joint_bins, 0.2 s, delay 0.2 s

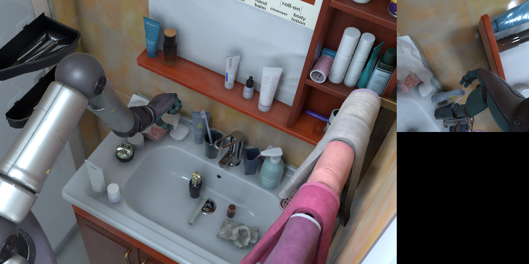R joints -29 73 1 83 20 -39 -42, 658 286 291, 53 -18 -83, 71 64 31, 50, tips 15 14 124, 24 79 125, 6 79 125, -10 40 66, -21 39 60. Torso joints 938. Camera 113 -543 1542, 37 47 -80, 82 -57 4

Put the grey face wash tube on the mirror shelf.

119 138 118 122 130 117 112 134 128 128 128 128 128 128 128 128 128 128 128 128 128 128 128 128
